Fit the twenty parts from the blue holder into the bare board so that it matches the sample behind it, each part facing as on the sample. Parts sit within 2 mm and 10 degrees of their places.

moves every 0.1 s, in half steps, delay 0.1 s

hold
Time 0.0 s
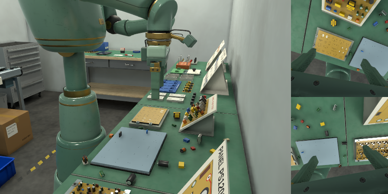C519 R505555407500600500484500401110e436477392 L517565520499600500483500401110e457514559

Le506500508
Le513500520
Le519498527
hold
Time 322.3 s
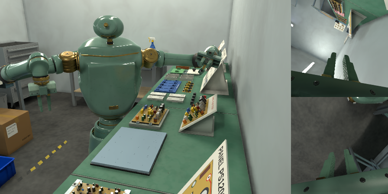C519 R382607501500600499589500545023e324573540 L562559505459514410590520462018e581571624

L530556518522500466500e500492506
L528544520520498472500e500490504
L526538520518498476500e500494502
L524532514516498480500e500498502
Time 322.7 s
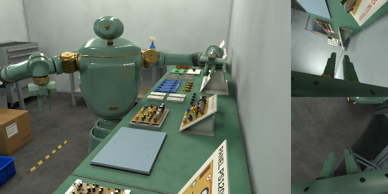C519 R382607500500600499589500545023e324573540 L568569508465536413593505464018e581570625

L520524512512498486500e500496500
L514514510508498490500e500496500
L508506506e500498500
L502502504502500498500
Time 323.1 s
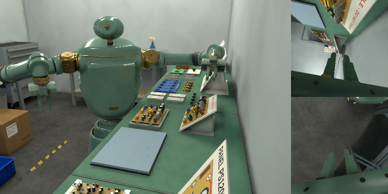C519 R382607500500600499589500545023e324573540 L571573510469543415594500465018e581569626

hold
hold
hold
hold
L516508504496500502500
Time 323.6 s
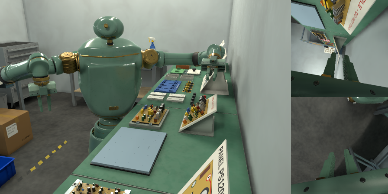C519 R382607500500600499589500545023e324573540 L571573510469544416594500465018e581569626

L534518508492500504500
L544520510492500506500
L544520508492500504500
L544520508490500504500
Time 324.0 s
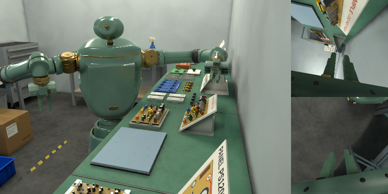C519 R382607500500600499589500545023e324573540 L578576512468539414594501465018e581564629

L544522508490498504500
L540530508488500504500
L536538508488500506500
L534542506486500506500
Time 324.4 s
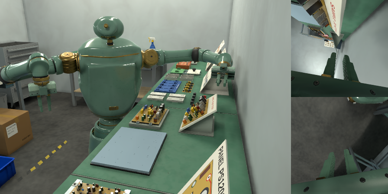C519 R382607500500600499589500545023e324573540 L587582513467531411594501465018e581563630

L532542506486498504500
L522544504490500502500
L512546502494502502500
L506546502496502502500
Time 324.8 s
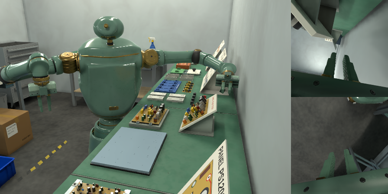C519 R382607500500600499589500545023e324573540 L593591514466523409594501466018e581568629

L506544500496502502500
L502540500496502500500
L496538500494504500500
L494534500
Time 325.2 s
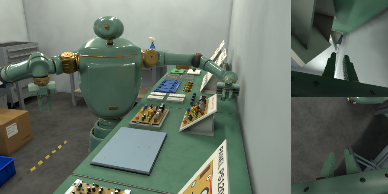C519 R382607500500600499589500545023e324573540 L594601514465520409593501464018e581573627

L494534500494504500500
L494542500494508498500
L490548498496514498500
L492532498498510498500
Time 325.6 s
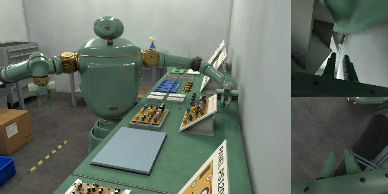C519 R382607500500600499589500545023e324573540 L592609514460516410591498460018e580581623

L496512500
hold
hold
hold
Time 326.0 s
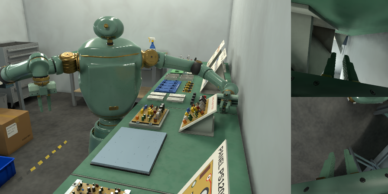C519 R382607500500600499589500545023e324573540 L592612514458516411590498457018e580582623

L500500496
L498498492
L498500488
L498500488
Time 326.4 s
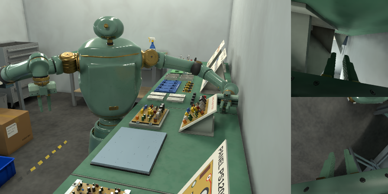C519 R382607500500600499589500545023e324573540 L592612512458516411590498457018e580583621

L496500490500502500500
L496498490
L496500490
L496502490
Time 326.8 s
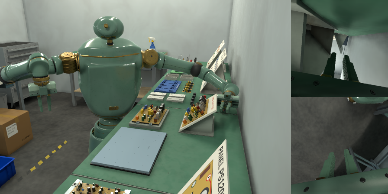C519 R382607500500600499589500545023e324573540 L591612510457516411590498456018e580585619

L496502490
L496500490
L496500490502502500500
L496500490
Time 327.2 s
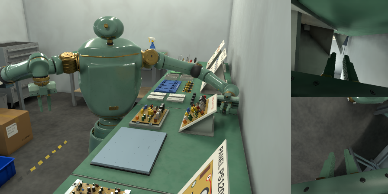C519 R382607500500600499589500545023e324573540 L590613507456516412590498455018e579587617

L494500490
L494500490
L494502490500502498500
L496502490
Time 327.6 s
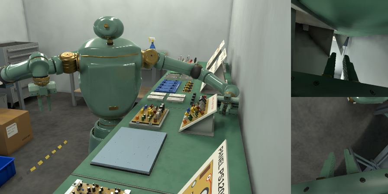C519 R382607500500600499589500545023e324573540 L589613505456517412589498455018e579588615

L494500492
L494500492502500500500
L494500492502502500500
L494500490
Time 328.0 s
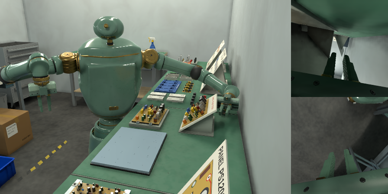C519 R382607500500600499589500545023e324573540 L588613503455518413589498454018e579589613

L494502490
L494502490502502498500
L494500490
L494500490
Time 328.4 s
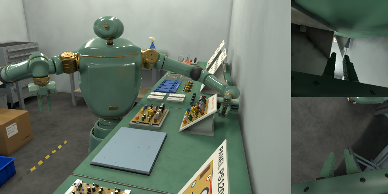C519 R382607500500600499589500545023e324573540 L587614501454519413588498452018e578589611

L494500492
L494500492500502500500
L494500490
L494502490
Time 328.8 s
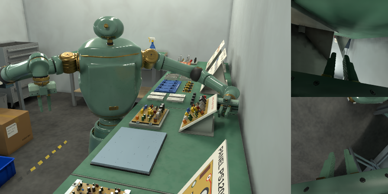C519 R382607500500600499589500545023e324573540 L585614498453519414587498451018e578590609

L494502492502502500500
L494500492
L494500490
L494500490500500498500
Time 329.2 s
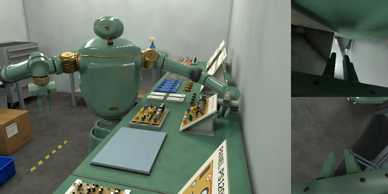C519 R382607500500600499589500545023e324573540 L584615496452520415587498451018e577591606

L494500490500502498500
L494500492
L494502492502502500500
L494502490
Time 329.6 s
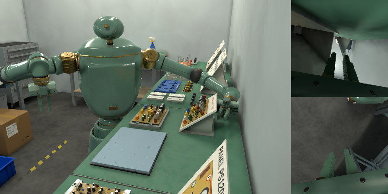C519 R382607500500600499589500545023e324573540 L583615494451521415586498450018e577591604

L494500490
L494500490
L494500492502502498500
L494500492
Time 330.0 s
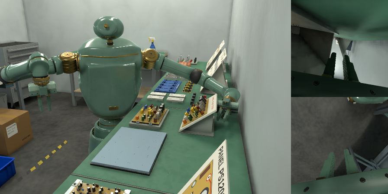C519 R382607500500600499589500545023e324573540 L582616492450522416586498449018e576592602

hold
hold
hold
hold
L500500500500500500540
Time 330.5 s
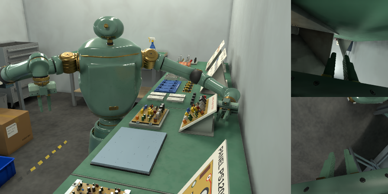C519 R382607500500600499589500545023e324573540 L581616491450522416586498448018e576592601

L500500500500500500540
L500498502500500500540
L500498502500500500540
L500498502500500500540
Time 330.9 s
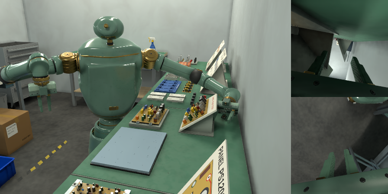C519 R382607500500600499589500545023e324573540 L581616492450522416586498448088e576592601

L500500500498500500522
hold
L498498502500500500500
hold
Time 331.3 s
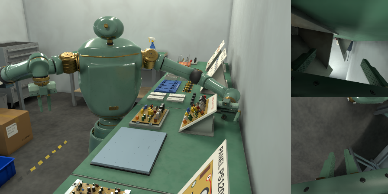C519 R382607500500600499589500545023e324573540 L581616491450522416586498448110e576592601

L496500502500502500500
L492502500498504502500
L488500500498506502500
L486500500498506500500
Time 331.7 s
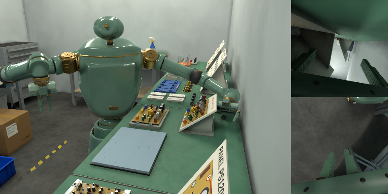C519 R382607500500600499589500545023e324573540 L580616491448521417584498446110e576592600

L486502502500506498500
L486504502500506500500
L488502502500506500500
L488504500500508500500
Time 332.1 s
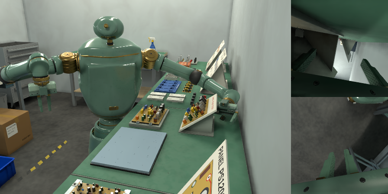C519 R382607500500600499589500545023e324573540 L577617492445521419582497443110e575593600

L488502500500508500500
L488502500498506502500
L488502502498506502500
L486504502498506502500
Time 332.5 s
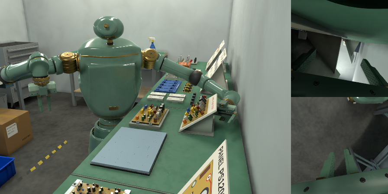C519 R382607500500600499589500545023e324573540 L575618492440520422579498439110e575594598

L486504502498508500500
L488504502498508500500
L488502502498508502500
L486504502500506502500
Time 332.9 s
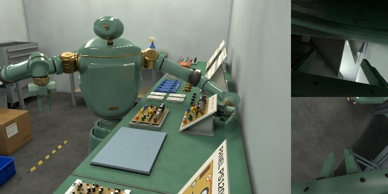C519 R382607500500600499589500545023e324573540 L572619492436518425576497435110e574595596

L486504502500506502500
L488504502500508502500
L488504502500508502500
L488504502502506502500
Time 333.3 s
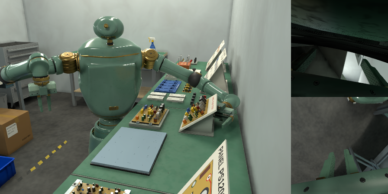C519 R382607500500600499589500545023e324573540 L569620492432517429572498431110e573595593

L492502502502504500500
L496500502500502500500
hold
hold
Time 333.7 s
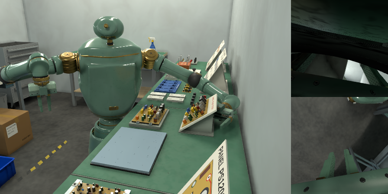C519 R382607500500600499589500545023e324573540 L568620492431517430571499430110e573595593

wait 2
L500500500
L498502500502502500500
L494504500504504502500
L494504502504504502500
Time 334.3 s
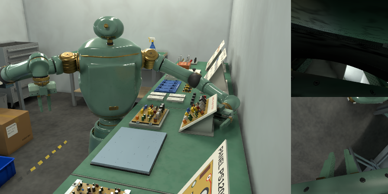C519 R382607500500600499589500545023e324573540 L568621492430518431570500429110e572595592

L494504502504504502500
L494502500504504502500
L494502500
L496502500498502500500
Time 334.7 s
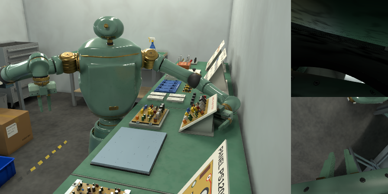C519 R382607500500600499589500545023e324573540 L567622492428519433568503427110e572595590

L498500502494502496500
hold
L500500500498502496500
L500500500500500500500
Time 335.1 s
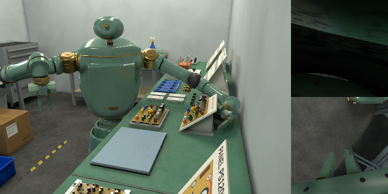C519 R382607500500600499589500545023e324573540 L566622492427518434567500426110e571595590

hold
hold
L500500502500500498500
hold
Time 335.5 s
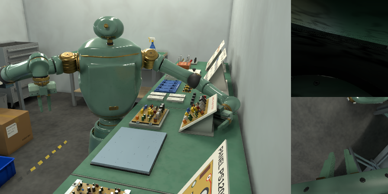C519 R382607500500600499589500545023e324573540 L566622492427518434567501426110e571596590

hold
L500500500500502496500
L502502500500500494500
L504502500500498494500
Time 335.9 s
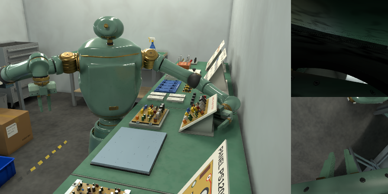C519 R382607500500600499589500545023e324573540 L566622492427520434567499426110e572595590

L508502502500496494500
L512502502502496494500
L512502500504494492500
L512504500504494492500
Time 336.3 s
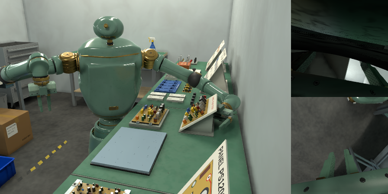C519 R382607500500600499589500545023e324573540 L568621492430523432569499428110e573594591

L510504502502494492500
L510504502504496492500
L510504500504496490500
L512504500504494490500
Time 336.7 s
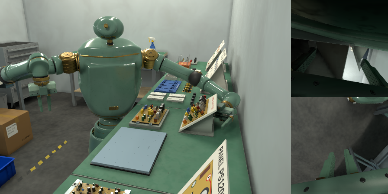C519 R382607500500600499589500545023e324573540 L570621492433528431572498430110e574593593

L512502500504494490500
L512502502506494492500
L510500502506494492500
L512498502504494494500
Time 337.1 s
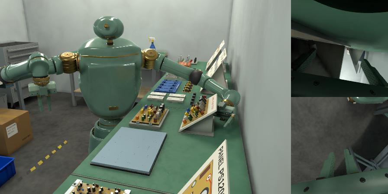C519 R382607500500600499589500545023e324573540 L573622492438534429575497433110e575591595

L512498502504494496500
L514500502504494496500
L514498502502494498500
L512496502500494500500
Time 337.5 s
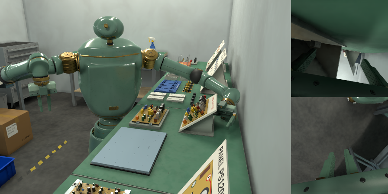C519 R382607500500600499589500545023e324573540 L576622493442538428577496436110e576590596

L510496502498492500500
L510492502498492502500
L510490500496494504500
hold
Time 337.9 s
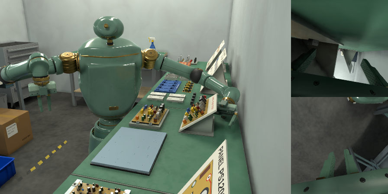C519 R382607500500600499589500545023e324573540 L578621493445536424580497441110e576590598

L502498500498498500500
L500498502
hold
L500498502500500500460
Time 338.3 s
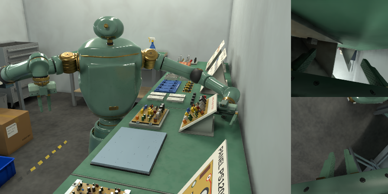C519 R382607500500600499589500545023e324573540 L578621493446535423581496441110e576590599

L500498500500500500460
L500498500500500500460
L500498500500500500486
hold
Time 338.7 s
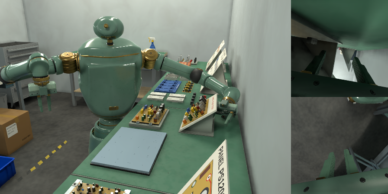C519 R382607500500600499589500545023e324573540 L578620493446535423581496441060e576590599

hold
hold
L498500502
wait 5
L500498502
hold
hold
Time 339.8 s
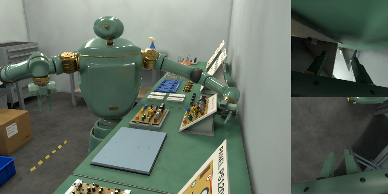C519 R382607500500600499589500545023e324573540 L578621493446535423581496441060e576590599

hold
L500498500500500500540
L500498500500500500540
L500498502500500500536
hold
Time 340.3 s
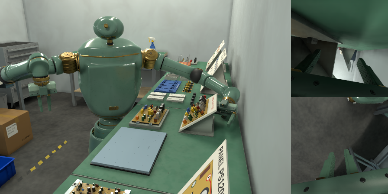C519 R382607500500600499589500545023e324573540 L578620493446535423581496441100e576590599

hold
hold
hold
hold
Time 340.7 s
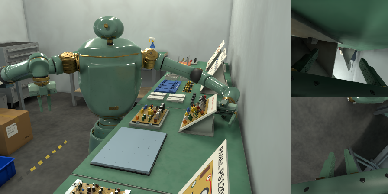C519 R382607500500600499589500545023e324573540 L578620493446535423581496441110e576590599

L496500500500502502500
L492500498502502502500
L488502498502504502500
L488502498502504504500
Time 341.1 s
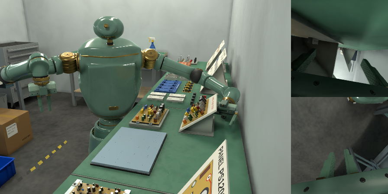C519 R382607500500600499589500545023e324573540 L577621493445535424580498440110e576590598

L488502498502504504500
L488500498502506502500
L486500498500506500500
L486500498498506502500
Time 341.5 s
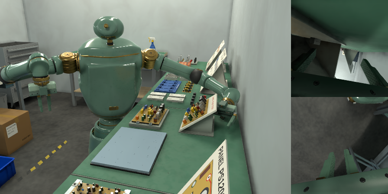C519 R382607500500600499589500545023e324573540 L575621492441535427578500437110e575591596

L488500498498506502500
L488498498496506504500
L486498498496506504500
L486500500496506504500
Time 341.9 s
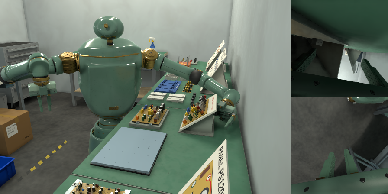C519 R382607500500600499589500545023e324573540 L572621491438532429575500434110e574592594

L488500500496506504500
L488500500496506504500
L486500500496508506500
L486502500496508506500
